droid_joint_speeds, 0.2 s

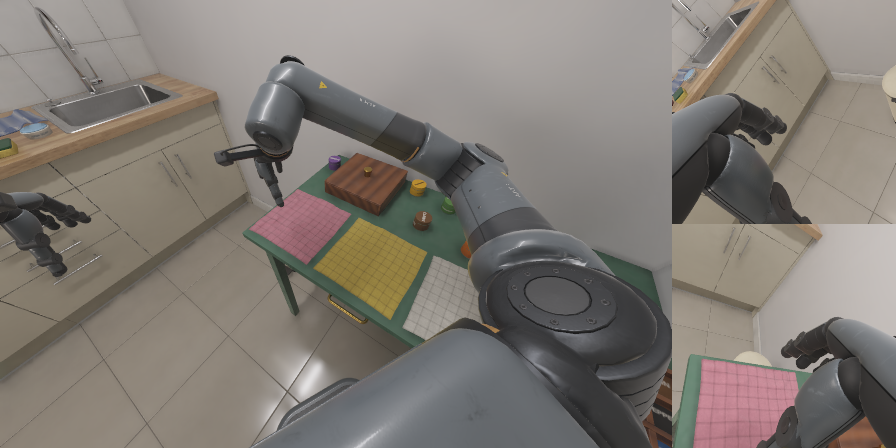R joints 62 53 -40 106 -127 91 -127, 566 -81 1037, 0 0 -100, 100 0 0, 96, tips 17 -13 122, 29 106 123, 6 107 125, -18 107 121. L joints 24 66 -6 128 57 -91 43, 541 291 1062, 0 0 -100, -100 0 0, 96, tips 17 13 122, 29 -106 123, 6 -107 125, -18 -107 121. Torso joints 628. Base. Head -26 49. Camera 119 -34 1380, 59 -29 -75, -44 -90 0

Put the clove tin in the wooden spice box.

[0.00, 0.00, 0.00, 0.01, 0.00, 0.01, 0.01, 0.00, 0.000, 0.000, 0.000, 0.000, 0.000, 0.000, 0.000, 0.000, 0.000, 0.000, 0.000, 0.000, -0.02, 0.00, 0.02, 0.01, 0.00, 0.00, 0.00, 0.00, 0.000, 0.000, 0.000, 0.000, 0.000, 0.000, 0.000, 0.000, 0.000, 0.000, 0.000, 0.000, 0.000, 0.258, 0.000, 0.00, 0.00, 0.00]
